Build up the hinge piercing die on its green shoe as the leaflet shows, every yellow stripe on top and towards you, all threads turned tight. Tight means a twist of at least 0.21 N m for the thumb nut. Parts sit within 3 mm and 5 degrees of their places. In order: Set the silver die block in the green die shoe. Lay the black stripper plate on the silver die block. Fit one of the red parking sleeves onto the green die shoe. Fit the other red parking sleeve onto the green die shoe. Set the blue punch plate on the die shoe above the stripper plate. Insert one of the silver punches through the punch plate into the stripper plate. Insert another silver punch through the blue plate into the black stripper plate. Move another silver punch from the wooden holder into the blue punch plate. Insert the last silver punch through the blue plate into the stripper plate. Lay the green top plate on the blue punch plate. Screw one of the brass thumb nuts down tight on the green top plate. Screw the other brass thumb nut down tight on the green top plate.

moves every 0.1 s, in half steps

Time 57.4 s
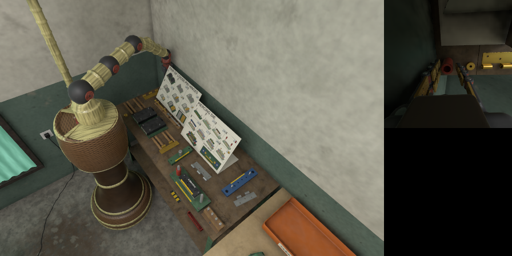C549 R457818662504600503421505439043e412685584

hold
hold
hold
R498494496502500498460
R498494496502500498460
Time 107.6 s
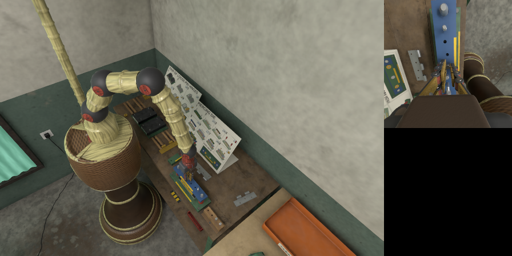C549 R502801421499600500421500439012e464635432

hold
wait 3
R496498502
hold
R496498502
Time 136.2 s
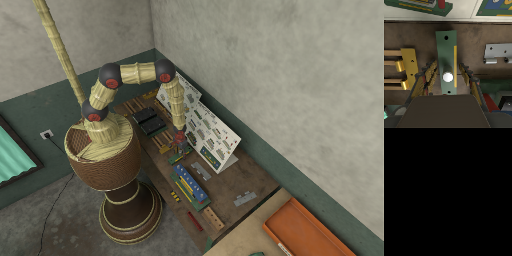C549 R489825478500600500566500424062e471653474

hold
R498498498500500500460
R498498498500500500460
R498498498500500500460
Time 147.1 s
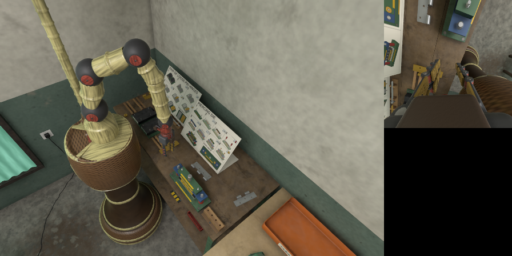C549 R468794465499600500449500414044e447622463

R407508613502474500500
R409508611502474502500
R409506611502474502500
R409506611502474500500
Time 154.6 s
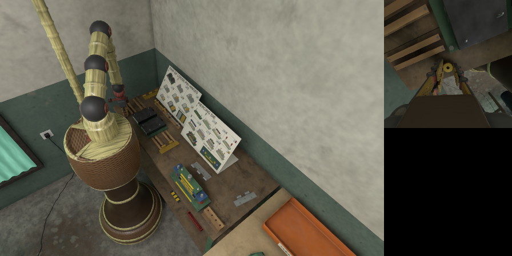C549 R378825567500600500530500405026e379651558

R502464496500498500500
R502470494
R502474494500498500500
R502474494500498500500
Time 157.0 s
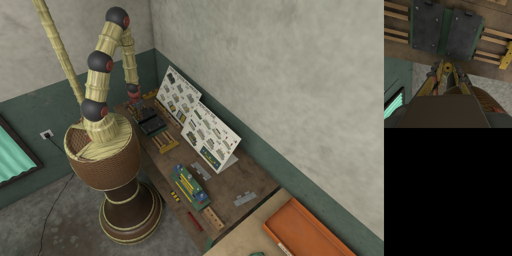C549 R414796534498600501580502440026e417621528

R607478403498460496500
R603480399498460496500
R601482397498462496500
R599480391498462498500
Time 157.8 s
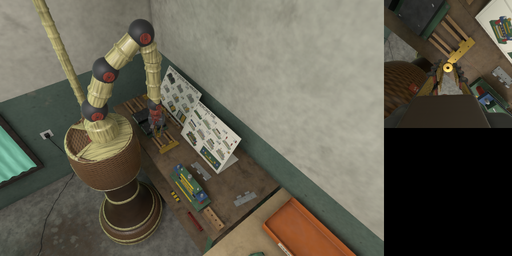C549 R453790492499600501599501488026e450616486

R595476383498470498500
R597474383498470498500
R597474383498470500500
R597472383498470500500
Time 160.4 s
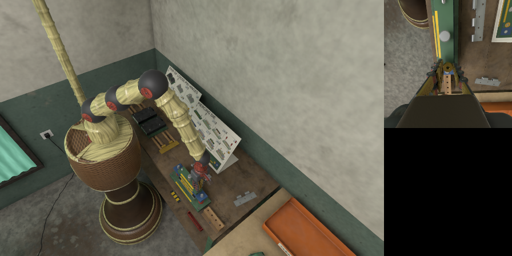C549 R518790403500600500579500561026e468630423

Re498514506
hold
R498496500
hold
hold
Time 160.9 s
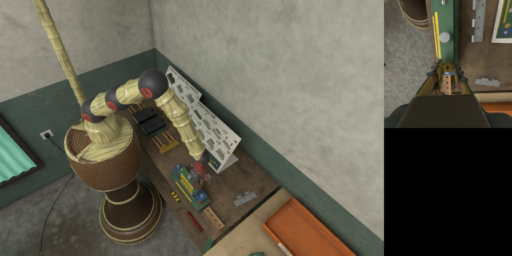C549 R518790403500600500579500561026e468630424

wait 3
R496498500
R494500496
R492502496
R494504498
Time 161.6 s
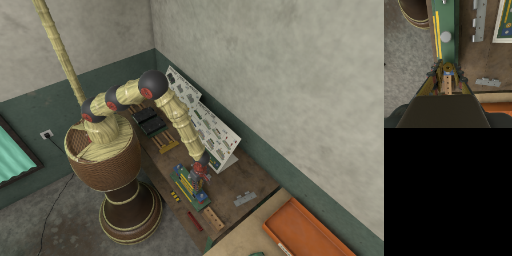C549 R517791403500600500579500561026e468631423

R496506500
R498508500
R496508500
R496506500
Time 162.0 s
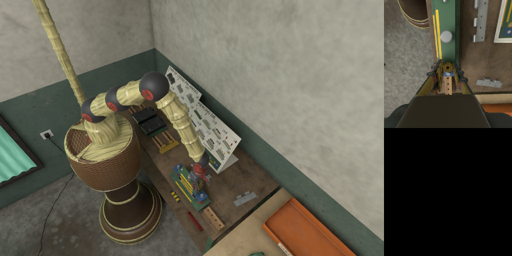C549 R517793403499600500579500561026e469632422

hold
hold
R496496500500522500500
R496496502500546500500
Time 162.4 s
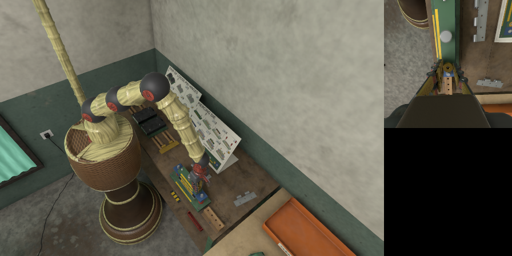C549 R517794403499600500582500558026e469632422

R496496502500578500500
R496496502500598500500
R496496500500610500500
R496496500500612500500
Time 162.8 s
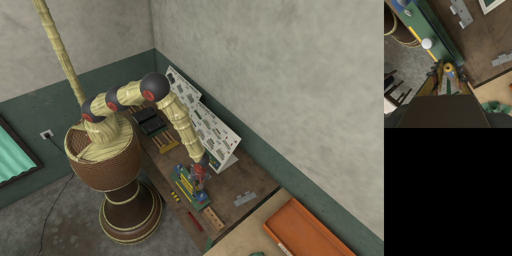C549 R517794403499600500600501500026e469632423

R496496500500612500500
R496496502500612500500
R496496502500614498500
R496496502500614498500
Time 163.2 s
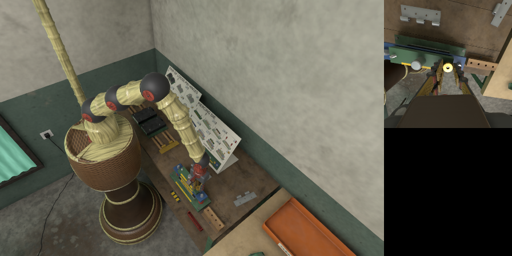C549 R517794403499600500578501437026e469633422

R496496502500614500500
R496496502500612500500
R496496502500612500500
R496496502500612500500
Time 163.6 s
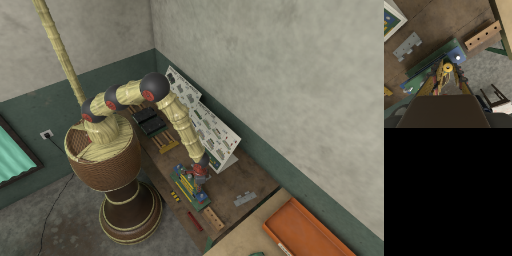C549 R517794403499600500511500401026e469633423

R496496502500614500500
R496496502500614500500
R496496500500612500500
R496496500500612498500
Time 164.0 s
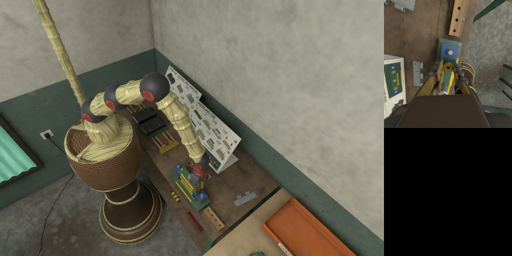C549 R517794403499600500430499428026e469633423

R496496500500614498500
R498496502500614500500
R498496502500612500500
R498496500500612500500
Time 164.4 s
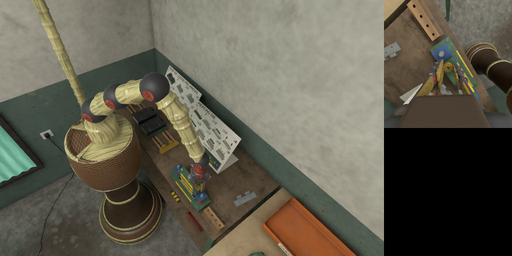C549 R517794403499600500400499498026e469633423

R498496500500614500500
R496496500500614500500
R496496500500612500500
R496496500500612500500
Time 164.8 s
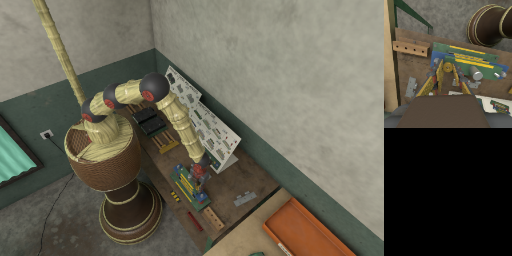C549 R517794403499600500428499569025e469633422

R496496500500612500500
R496496500500610500500
R496496500500592500500
R496496500500568500510
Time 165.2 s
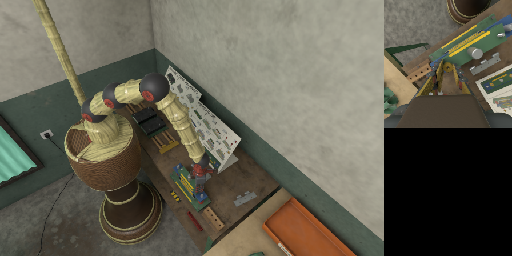C549 R517794403499600500492499600025e468633422

R496496500500536500509
R496496500500514500500
hold
hold
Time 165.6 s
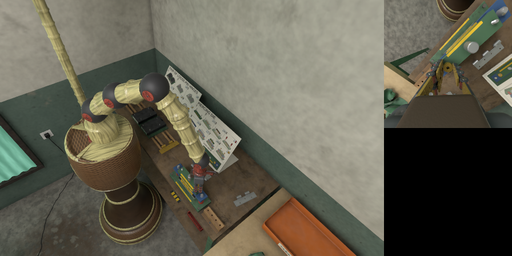C549 R517794403499600501509500600027e468633422

hold
hold
hold
hold
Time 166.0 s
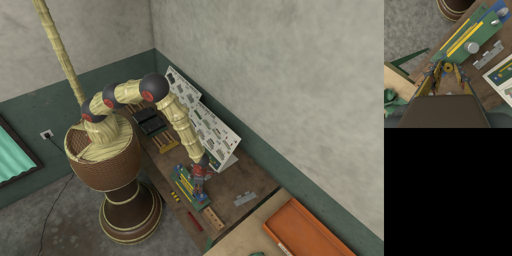C549 R517794403499600501509500600035e468633422

R498496502498478500500
R498496502500452500500
R498496502500420500500
R498496500500398500500
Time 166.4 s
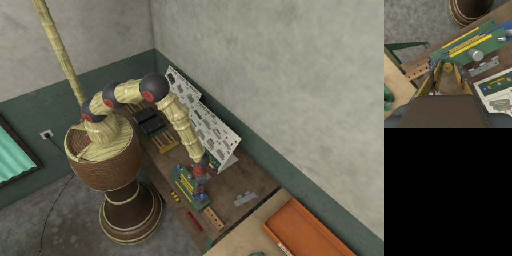C549 R517794403499600500479499598035e469633423

R498496500500386498500
R498496500500382500500
R496498500500382500500
R496498502500382500500
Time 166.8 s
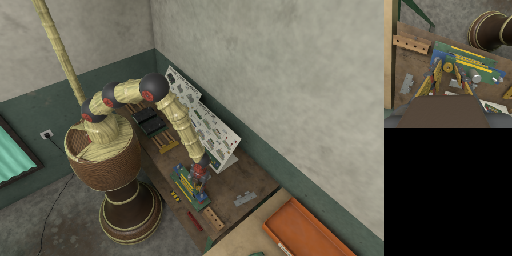C549 R517794403499600500410499544035e468633423

R496498502500384500500
R498496500500384500500
R498496500500384500500
R496496500500382500500
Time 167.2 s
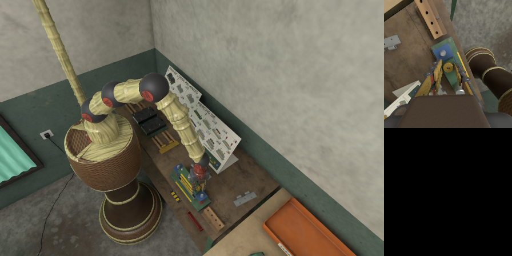C549 R517794403499600500403499476035e468633423

R496496502500382500500
R496496502500382500500
R498496500500384500500
R498496500500384500500
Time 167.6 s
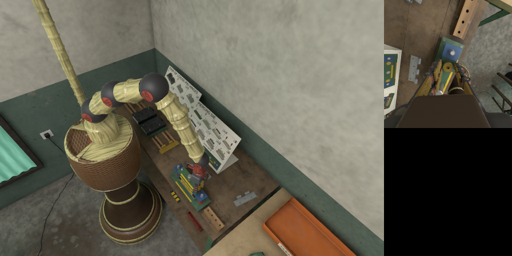C549 R517794403499600500460500408035e468633423

R498496500500384500500
R498496502500382500500
R496496502500382500500
R496496502500382500500
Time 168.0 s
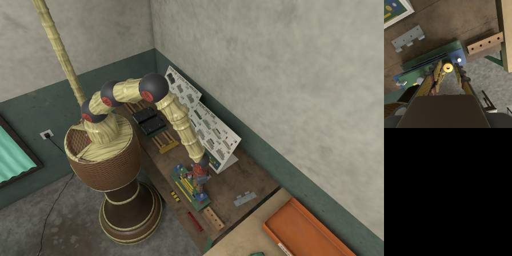C549 R517794403499600500530501404035e468634423

R496496500500384500500
R498496500500384500500
R498496500500384500500
R498498502500382498500
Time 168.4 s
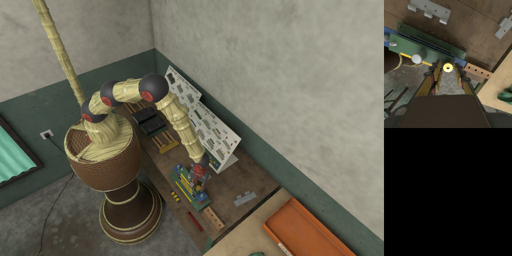C549 R517794403499600500593501464035e468634423

R496496502500382498500
R496496500500382500500
R498496500500384500500
R498496500500388500500
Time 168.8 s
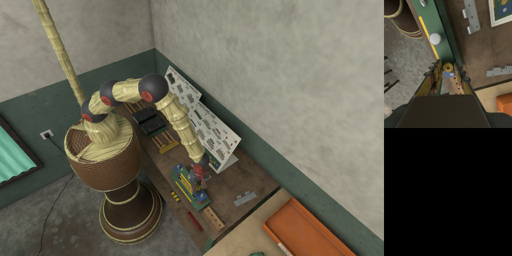C549 R517794403499600500594501534035e468634423

R498496502500406500500
R498496502500430498500
R496496502500460498500
R496496500
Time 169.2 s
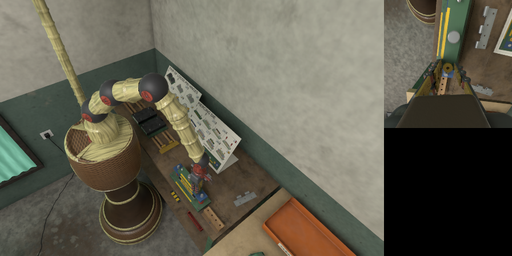C549 R517794403500600500564500577035e467634423

hold
R498498500500502500465
hold
hold
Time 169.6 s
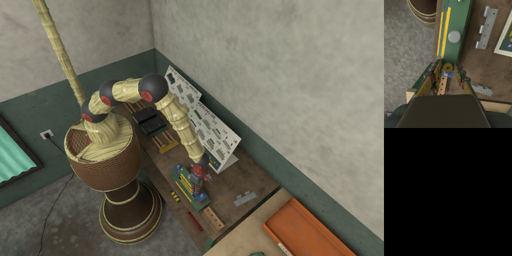C549 R517794403499600500564500576035e468634423

hold
hold
hold
hold
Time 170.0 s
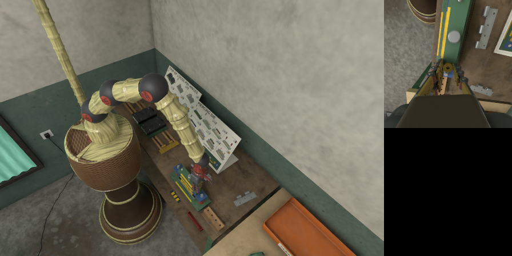C549 R517794403499600500565500576026e468634423

hold
R496496500500504500500
R496496500500522500500
R496496502500546500500
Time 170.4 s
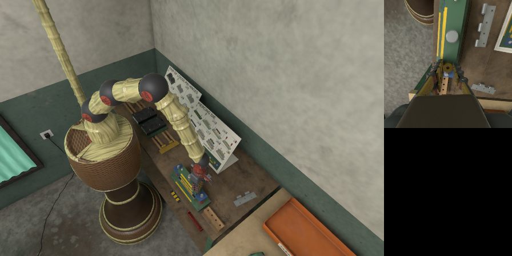C549 R517794403500600500572500570026e468634423

R496496502500578500500
R496496502500602500500
R496496502500614500500
R496496502500616500500
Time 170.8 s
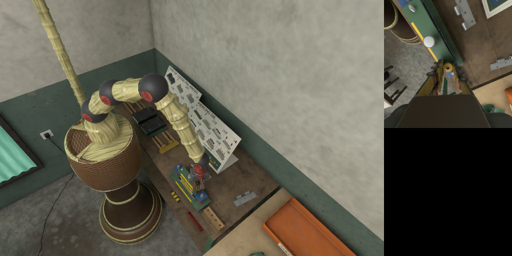C549 R517794403499600500600500508026e467634423

R496496502500618500500
R496496502500618500500
R496496502500618500500
R496496502500618500500
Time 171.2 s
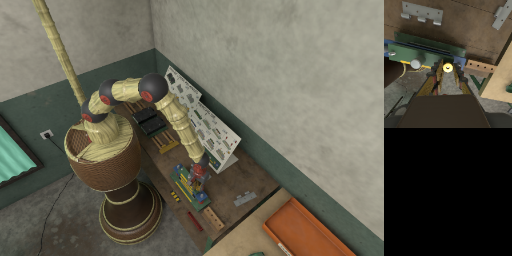C549 R517794403499600500574500433026e467634423

R496496502500618500500
R496496502500616500500
R496496502500616500500
R496496502500618500500
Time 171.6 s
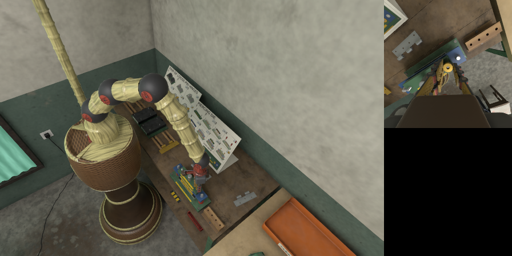C549 R517794403499600500503500400026e467634423

R496496502500618500500
R496496502500618498500
R498496502500618498500
R498496502500618500500
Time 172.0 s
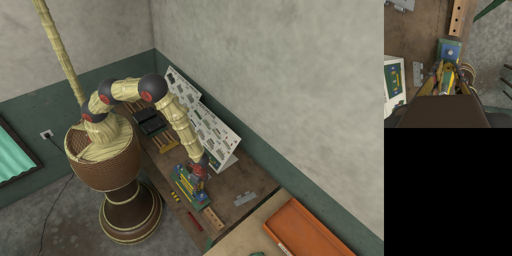C549 R517794403500600500437500423026e467634423

R498496500500616500500
R498496500500616500500
R498496500500618500500
R498496500500618498500
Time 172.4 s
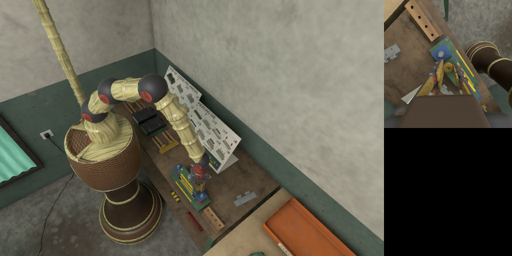C549 R517794403499600500400499492025e467635423

R496496500500618498500
R498496500500618500500
R498496500500618500500
R496496500500618500500
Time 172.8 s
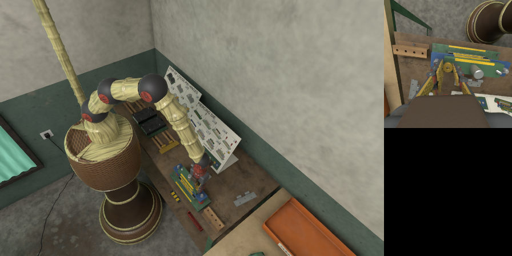C549 R517794403499600500433499574025e467635423

R496496500500618500500
R496496500498614500500
R496496500498594500500
R496496500500570500510
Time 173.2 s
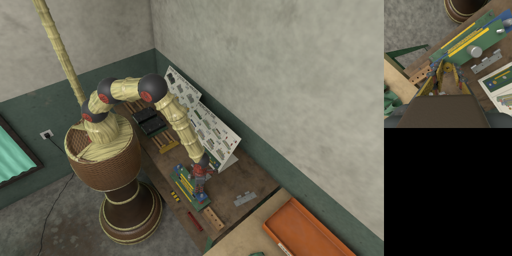C549 R517794403499600500498500600025e467635423

R496496500500538500509
Re518494497
Re518494497
Re518494497
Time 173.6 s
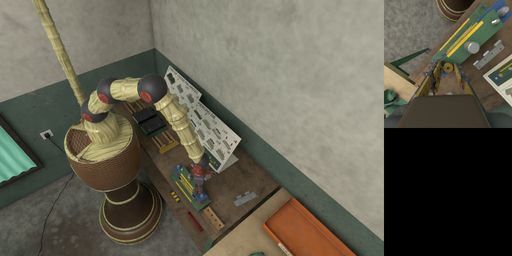C549 R517794403499600500509500600035e467635423

Re518494497
hold
R498496502
hold
hold
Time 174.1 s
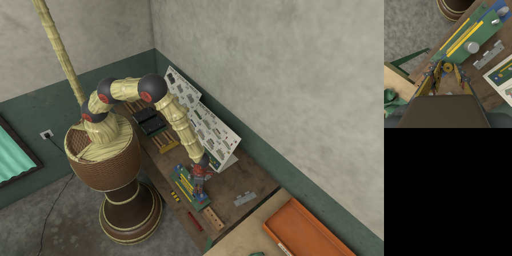C549 R517794403499600500509500600035e467635423

R498496500500478500500
R498496500500452500500
R496496502500420500500
R496496502500398498500
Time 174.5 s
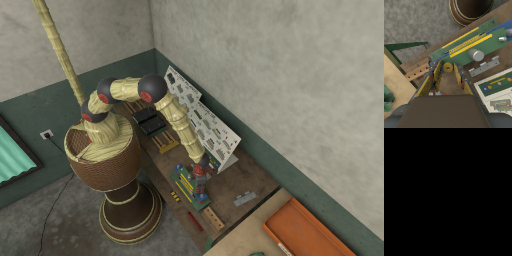C549 R517794403499600500480500598035e467635423

R498496502500386498500
R498496500500384500500
R496496500500382500500
R496498500500382500500
